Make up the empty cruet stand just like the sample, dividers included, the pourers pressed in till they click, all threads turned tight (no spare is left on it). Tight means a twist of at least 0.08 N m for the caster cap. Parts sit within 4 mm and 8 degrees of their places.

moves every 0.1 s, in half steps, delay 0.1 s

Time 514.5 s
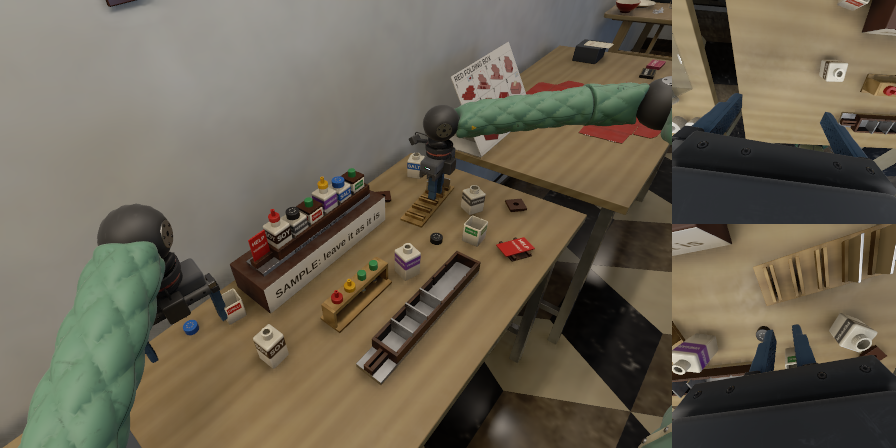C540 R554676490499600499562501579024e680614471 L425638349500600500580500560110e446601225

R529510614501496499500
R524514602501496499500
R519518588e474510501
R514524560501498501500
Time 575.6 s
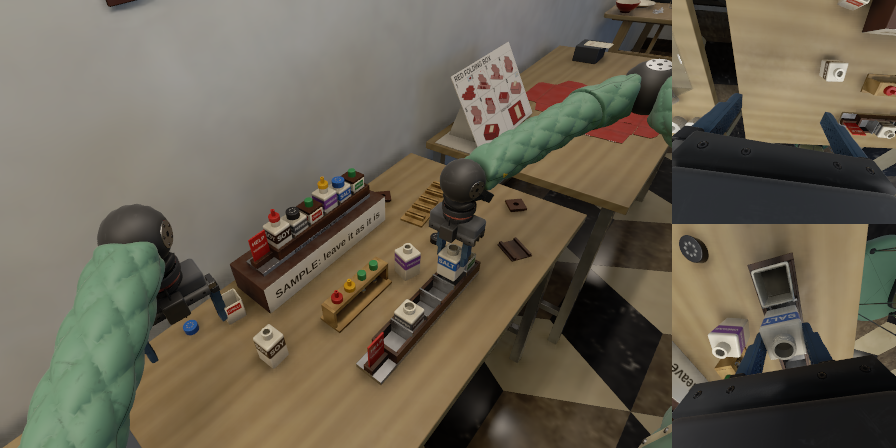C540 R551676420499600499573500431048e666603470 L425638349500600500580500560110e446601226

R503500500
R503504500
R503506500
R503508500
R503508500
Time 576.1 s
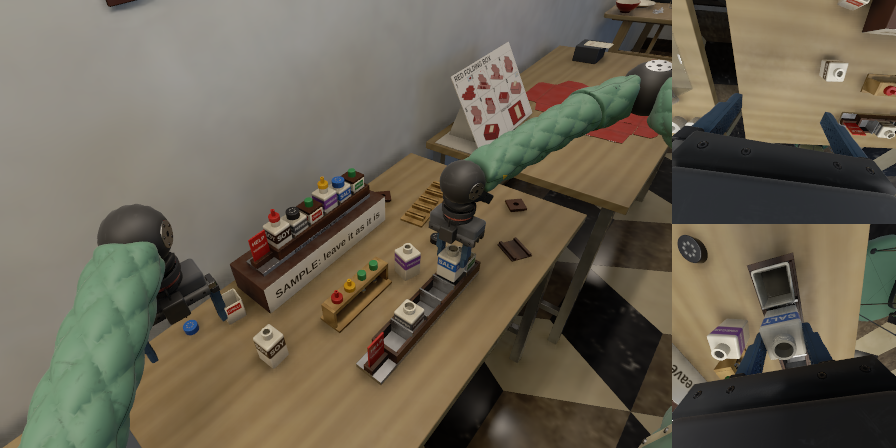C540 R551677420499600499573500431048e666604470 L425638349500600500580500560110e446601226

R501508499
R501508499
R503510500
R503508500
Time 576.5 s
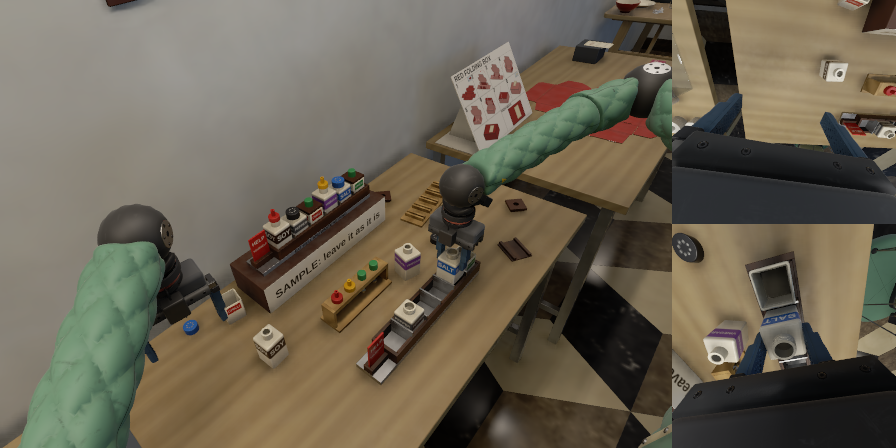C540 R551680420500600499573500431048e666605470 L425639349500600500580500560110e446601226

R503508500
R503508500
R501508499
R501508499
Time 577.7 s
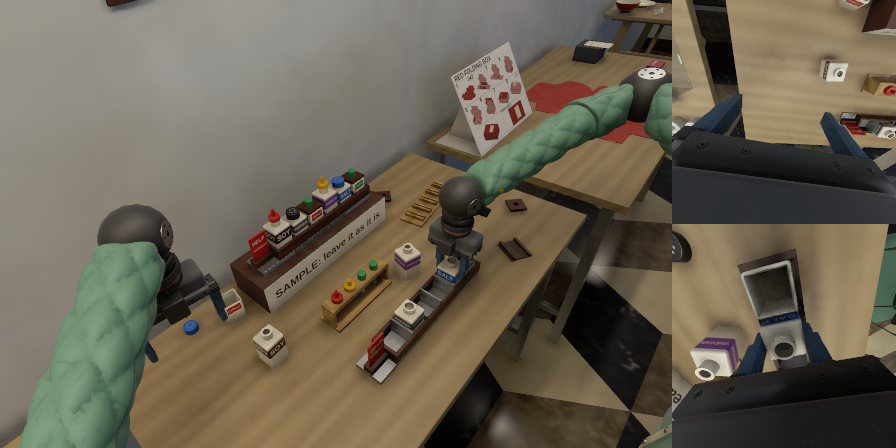C540 R551687421500600499573500431048e665608470 L425639349500600500580500560110e446601226

R501502499500500500510
R503500500500500500508
hold
hold
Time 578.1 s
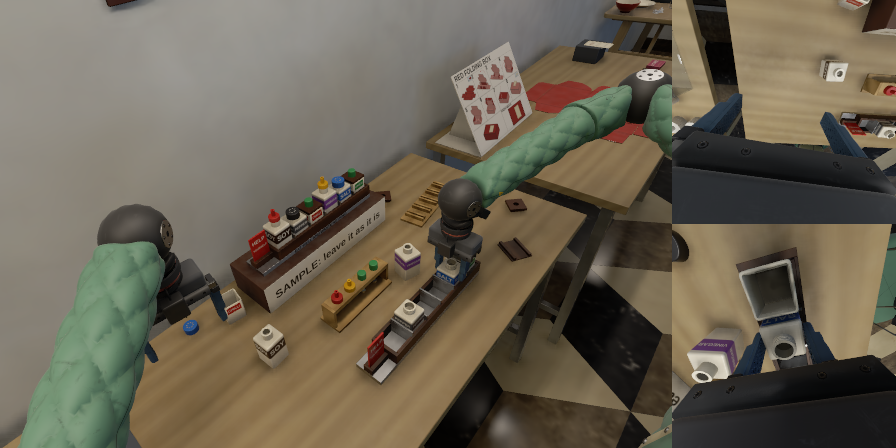C540 R551688420500600499573500431057e665608470 L425638349500600500580500560110e446601226

hold
hold
R501478499
R503460500
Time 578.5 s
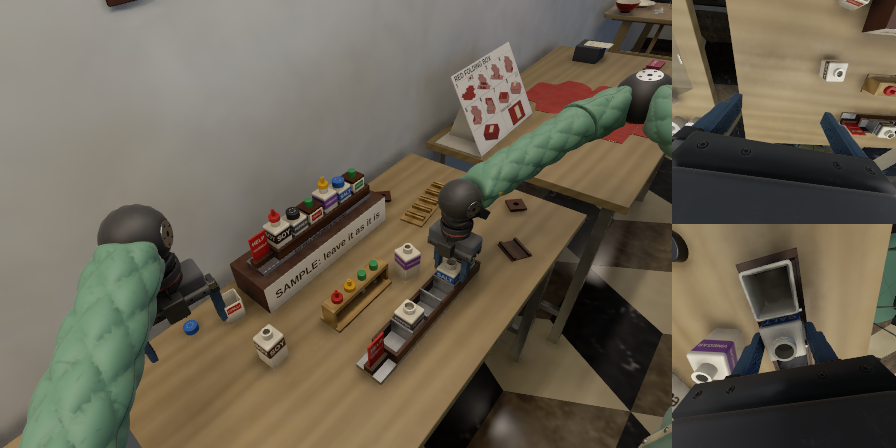C540 R551687420500600499573500431056e665608470 L425639349500600500580500560110e446601226

R505452503
R514454509501498501513
R532458533501490501500
R555468558500482500500e565494498
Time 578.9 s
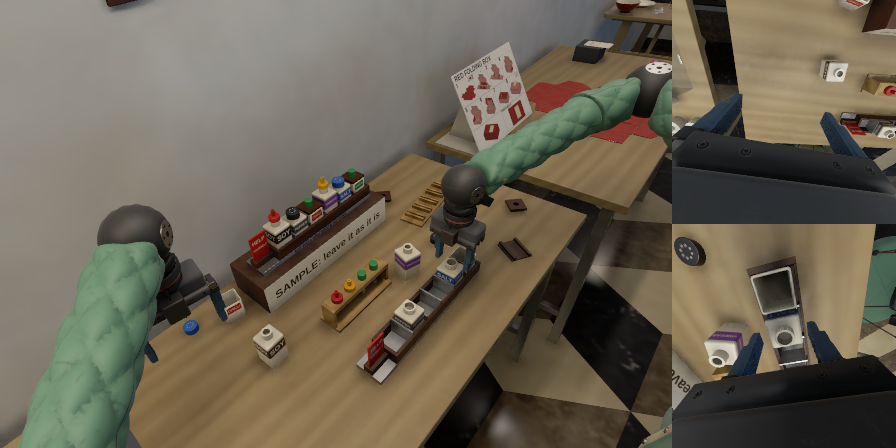C540 R555677425499600500576501435069e671604470 L425639349500600500580500560110e446601226

R574480576500478500500e587496495
R583486587500474500500
R585492590500474500500
R587498594501472499500
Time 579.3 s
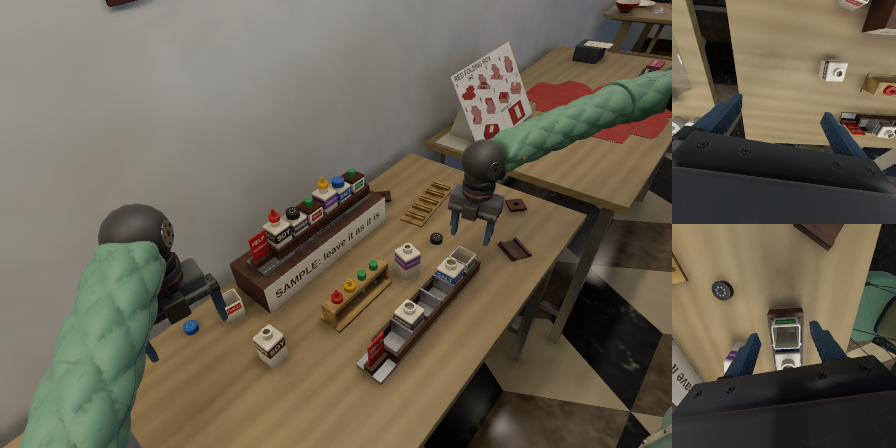C540 R572675444499600500587501450069e693604469 L425638349500600500580500560110e446601226

R585502593501472499500e587516484
R585504593500474500500e579512481
R583508590500474500500e578514479
R585512593501472499500e576518478
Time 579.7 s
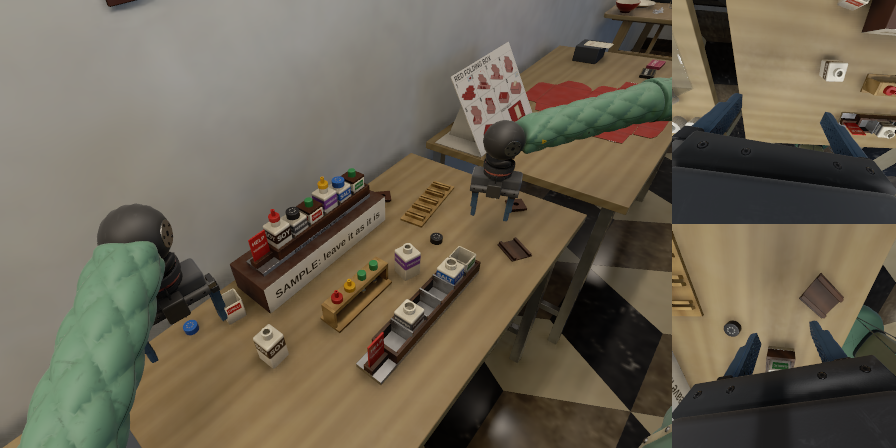C540 R587676461499600499594500466069e713607464 L425638349500600500580500560110e446601225

R583516590501474499500e566520478
R583518590500474500500e561518478
R584526591500474500500e554522479
R581530588501474499500e546516480
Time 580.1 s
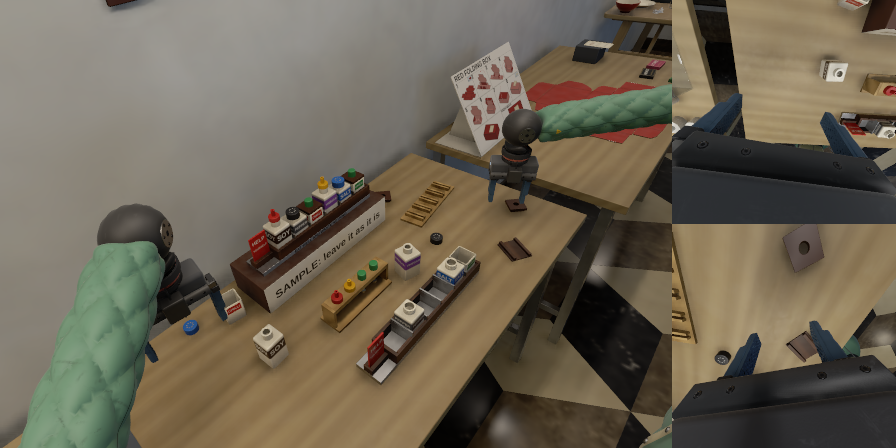C540 R604681480500600499599500485069e728611459 L425638349500600500580500560110e446601225

R571534576501476499500
R559538563501480499500
R540540542501488501500
R523542523501494501500
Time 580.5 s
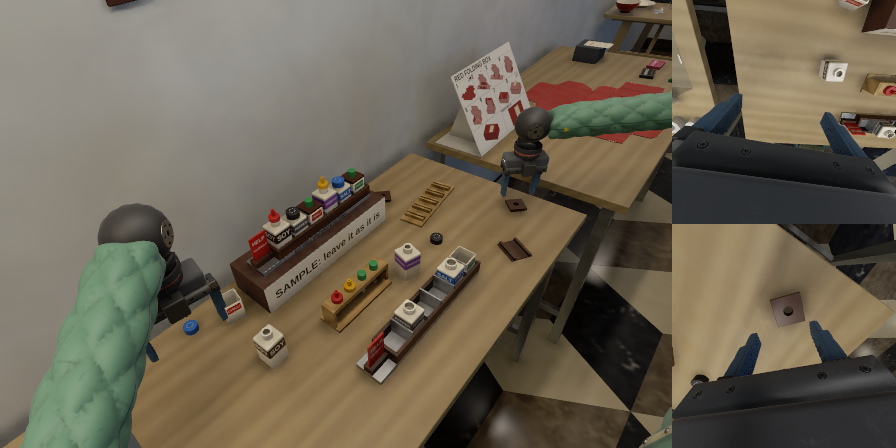C540 R616689494500600500600500499069e736614455 L425638349500600500580500560110e446602226

R511534509
R504524502
R501514499
R500508497
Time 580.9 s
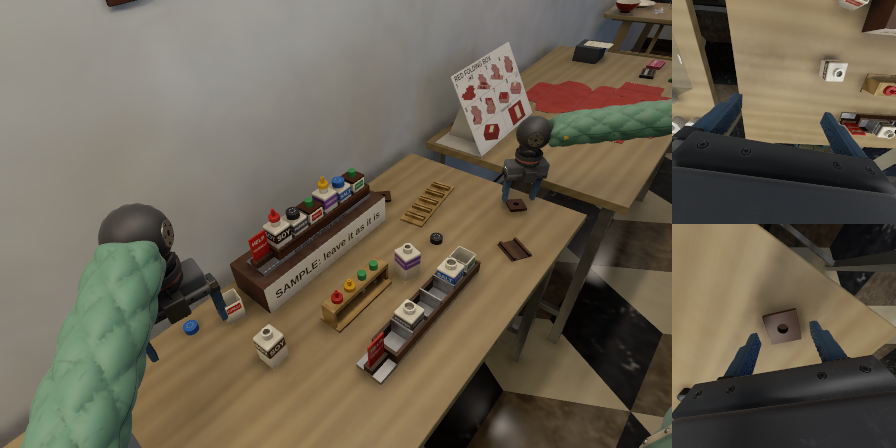C540 R618695496499600500600501500069e736616455 L425638350500600500580500560110e446602226

hold
R501500499
hold
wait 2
R500508500500498500500
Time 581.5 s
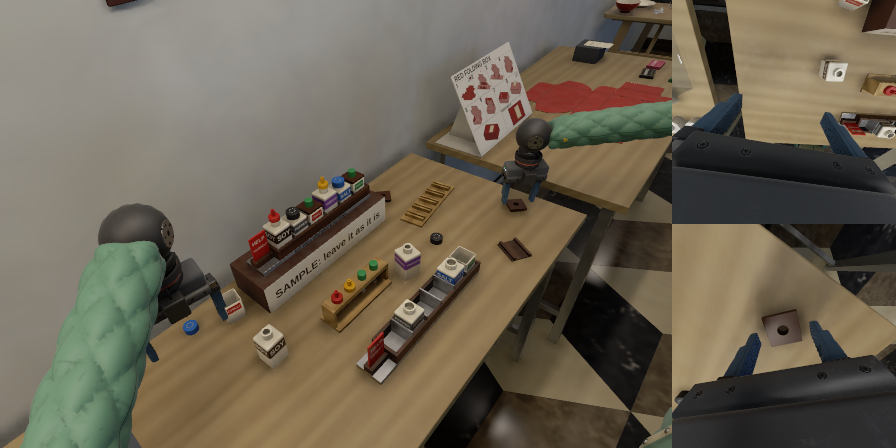C540 R618696496500600500600500500069e736617455 L425638349500600500580500560110e446602226

R499518501
R500520500
R501514499500500500473
R501506499
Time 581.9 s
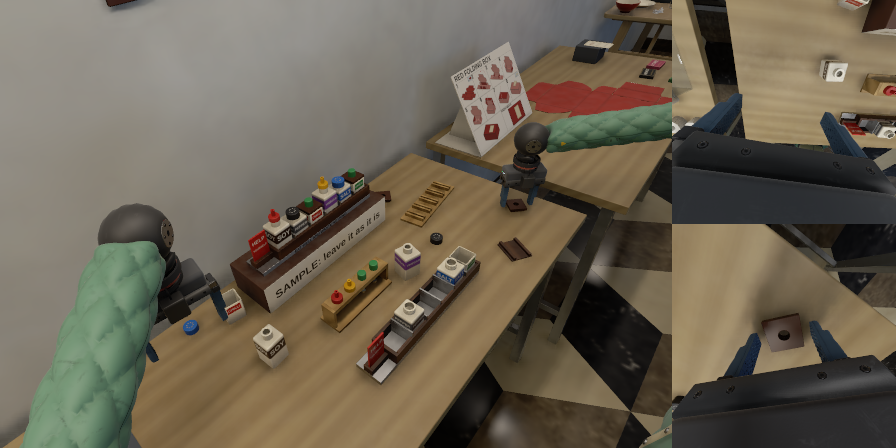C540 R617700496500600500600500501065e735618456 L425638350500600500580500560110e446602226

hold
hold
hold
R501496499500500500491
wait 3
R500478497e487490506
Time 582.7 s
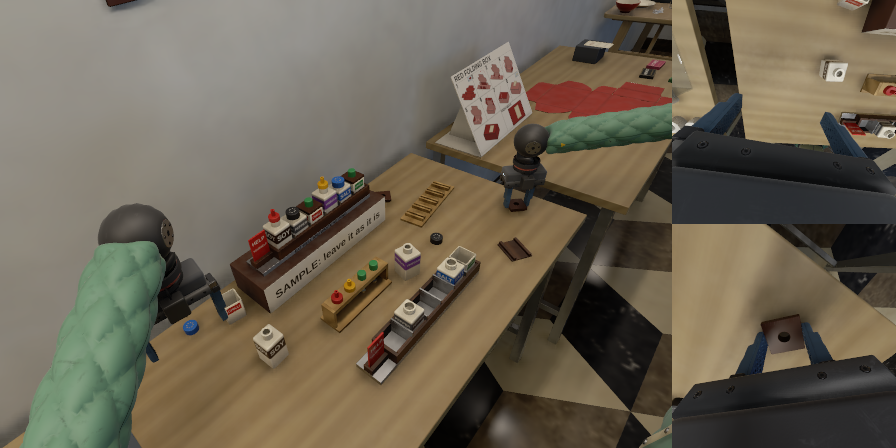C540 R617700496500600500600500501048e735618456 L425638349500600500580500560110e446602226

R498456494500502500500
R482432476500508500500
R463420455500514500500
R441420434501520499500
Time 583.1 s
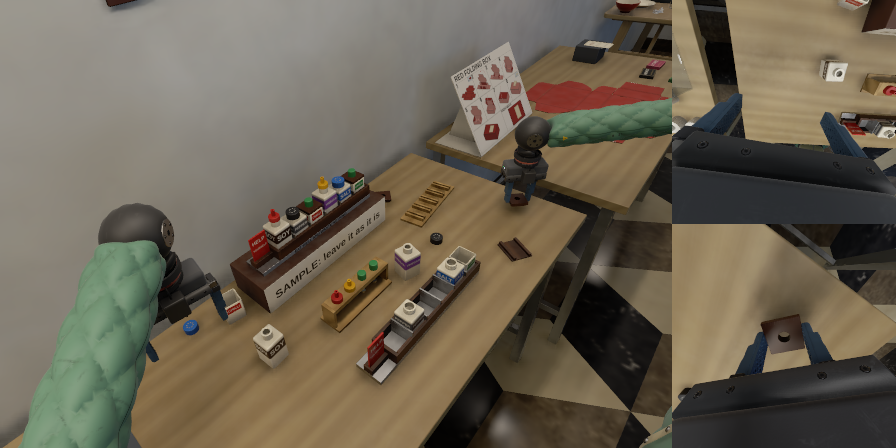C540 R615690493500600500600500497048e734614456 L426638349500600500580500560110e446601225

R431434419500526500500e445476525
R424448412500530500500e436474527
R420456408499532501500e425476530
R418466405499532501500e417480531
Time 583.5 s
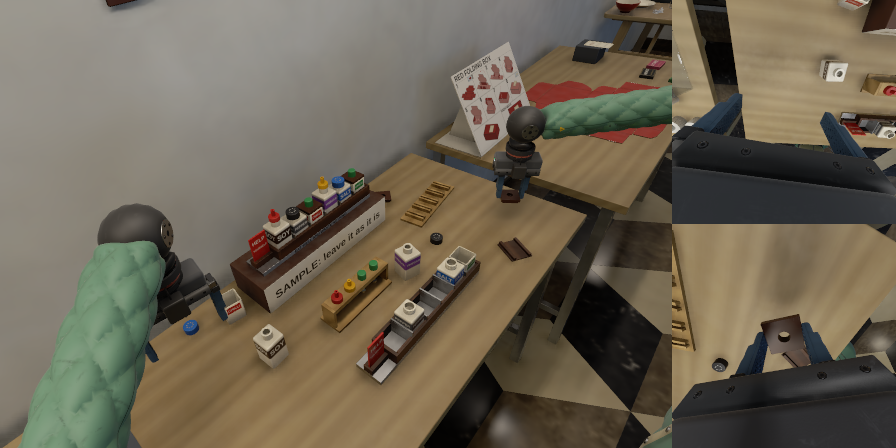C540 R600678476500600501597500478048e723609461 L425639349500600500580500560110e446602226

R418470405499532501500e412480530
R421478405500532500500e408480529
R419482403500532500500
R416488403499534501500
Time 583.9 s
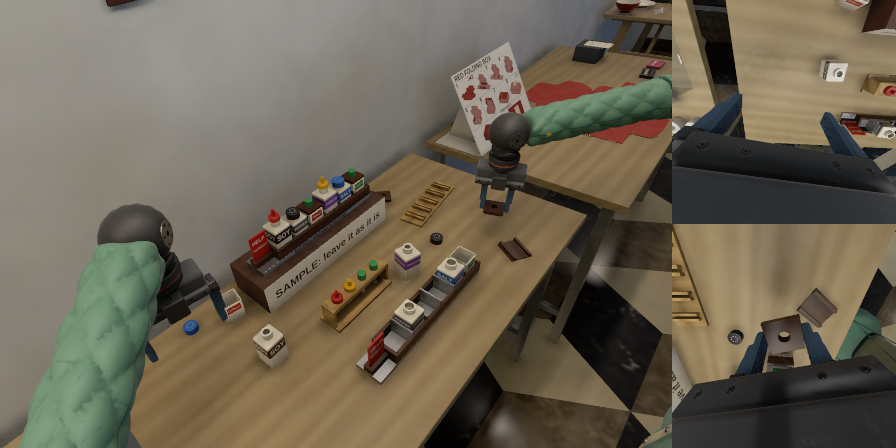C540 R582672456500600501590500456048e705604466 L425639349500600500580500560110e446602226

R418494405499532501500e391490522
R427502415499530501500e397492517
R439510426499526501500e406496512
R456520445499518501500e427508509
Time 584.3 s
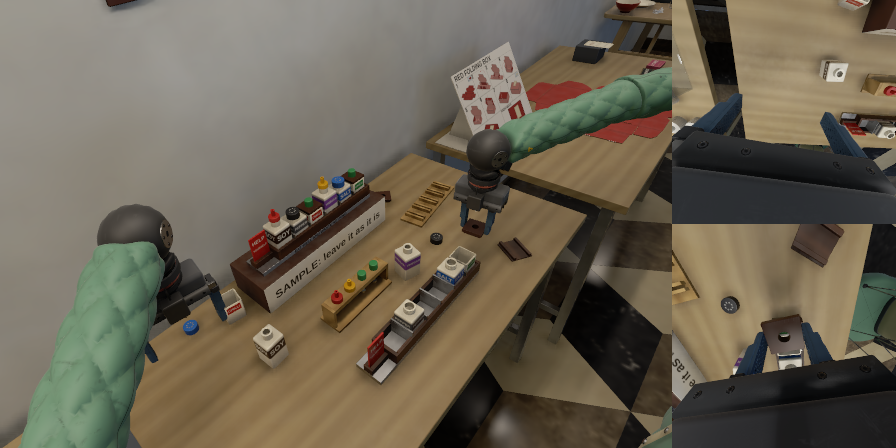C540 R566672437500600500577500436048e685602469 L425639349500600500580500560110e446601226

R474528467501510501500
R490528485501506501500
R498522494
R501514499
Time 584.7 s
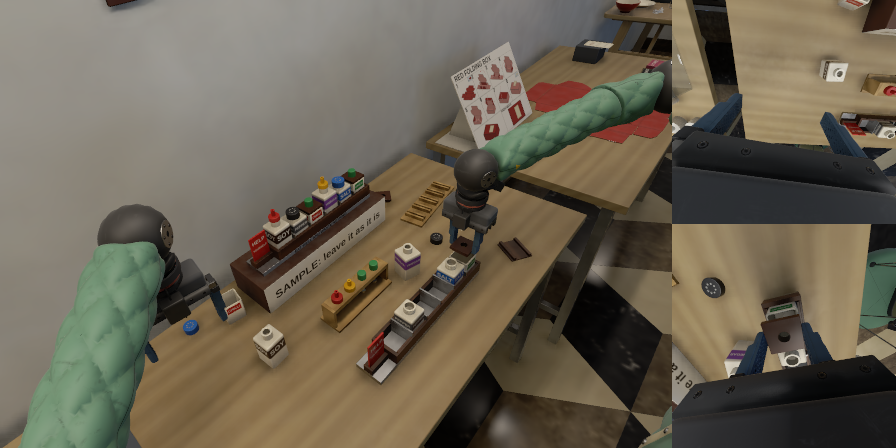C540 R560678431500600500572500431048e679604470 L425639349500600500580500560110e446601226

R503508500
R503504500
hold
hold
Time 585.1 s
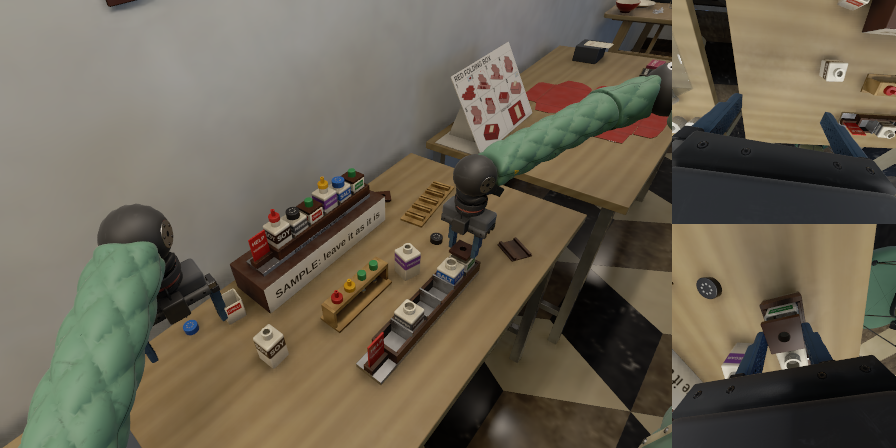C540 R560680431500600500572500431048e679605470 L425638349500600500580500560110e446601225

hold
hold
R504498499
hold
hold
R503498500
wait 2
R503498500
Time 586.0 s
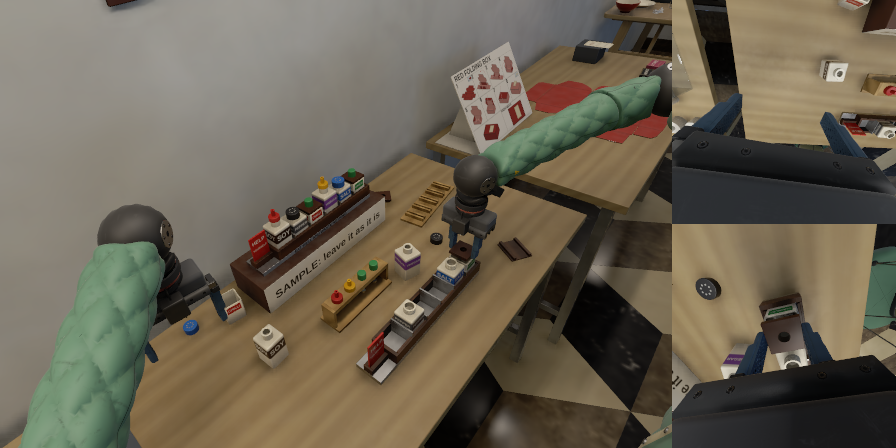C540 R560680431500600500572500431048e679605470 L425638349500600500580500560110e446601226

R504502502500496500500
R504506502
R503508500
R501508499
R501508499
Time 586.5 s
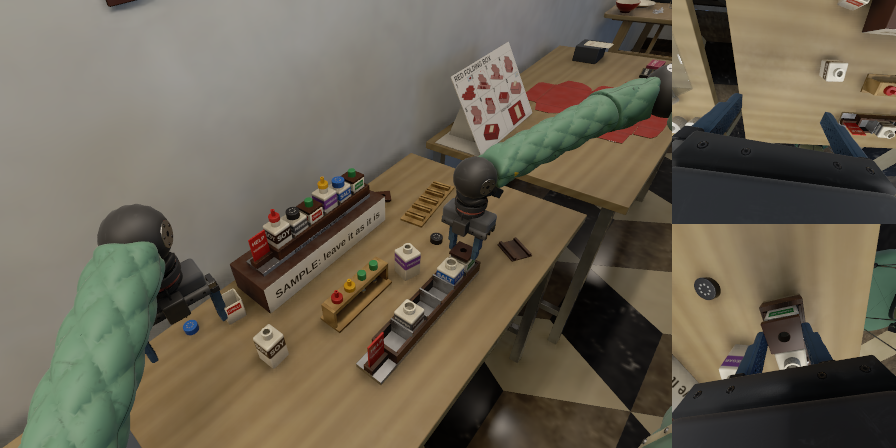C540 R561682431500600500574500432048e679606470 L425638349500600500580500560110e446601226

R503504500
R503500500
R503498500499500501500
hold
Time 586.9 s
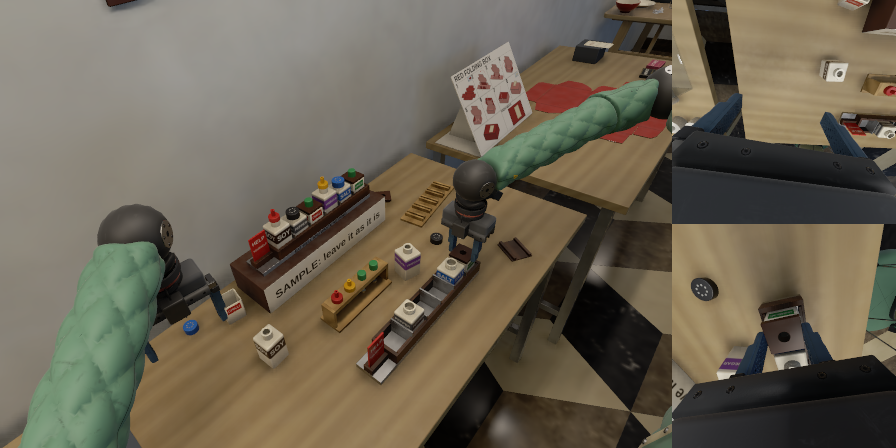C540 R561683431500600500574500432048e679607470 L425638349500600500580500560110e446601226

hold
R501498499500500500510 L500496518500502500460
R501496499500500500508 L498498540500508500460
R503480500 L496502568500522500460
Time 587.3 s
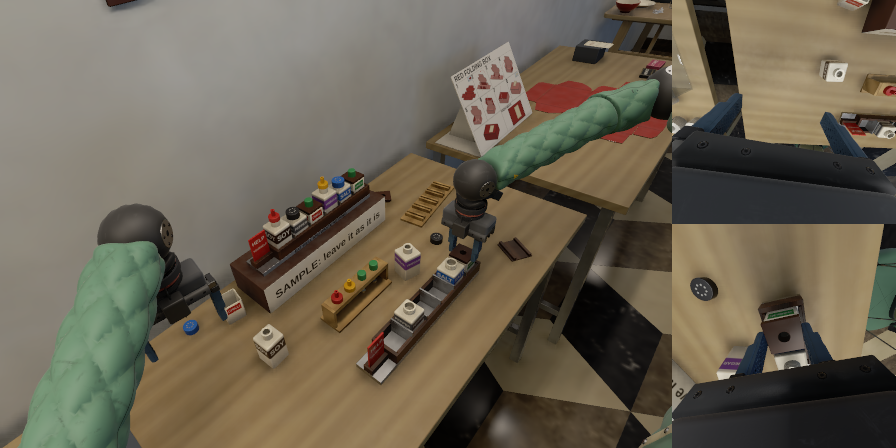C540 R561683431500600500574500432050e679607470 L425638352500600500580500559106e445600229

R504460502500500500513 L493508589500536500474
R514434506e510470496 L493512597501550501500
R527418516e526464493 L492516596501562501500
R552414534e560468489 L492522596501570501500
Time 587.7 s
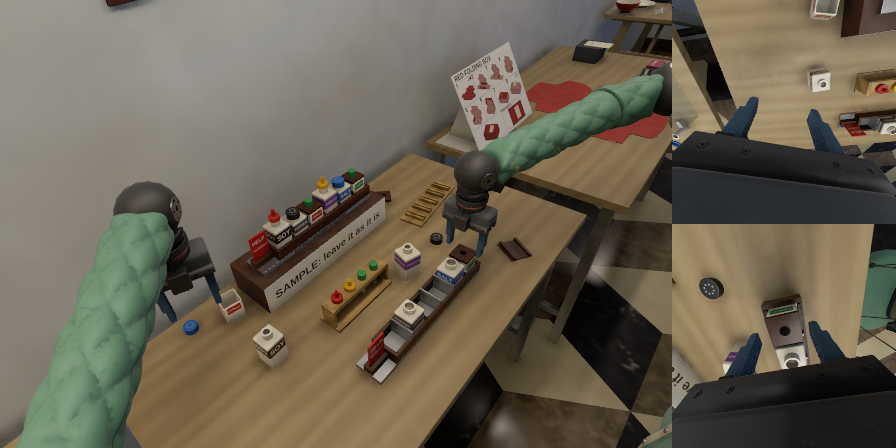C540 R562674432500600500574500432070e683601469 L422641370501600500594500534069e442598248

R576430553 L493528592501574501500e494502607
R592450568 L494532586501574501500e497506602
R599466572 L492538585501576501500e500512599
R603482574 L493550579501576501500e502522595
